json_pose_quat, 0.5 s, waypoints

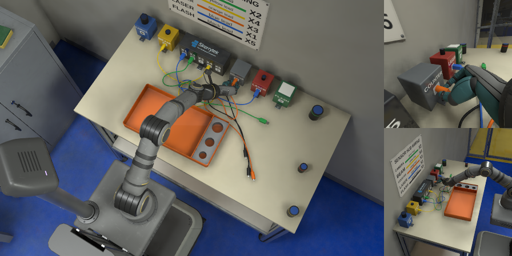R 700 -79 43, 78 6 -63, 8 -100 0, 3, tips 15 28 104, 13 49 104, 5 38 52. Base. Camera -31 -352 1619, 28 20 -94, 50 -87 -3
{"arm": {"position": [0.700, -0.079, 0.043], "rotation": [0.016, -0.901, -0.037, -0.432], "gripper": 0.003, "thumb": [0.015, 0.028, 0.104], "index": [0.013, 0.049, 0.104], "middle": [0.005, 0.038, 0.052]}, "base": [0.000, 0.000, 0.000]}

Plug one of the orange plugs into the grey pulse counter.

{"arm": {"position": [0.698, -0.080, 0.042], "rotation": [0.017, -0.901, -0.038, -0.433], "gripper": 0.000, "thumb": [0.014, 0.027, 0.103]}}
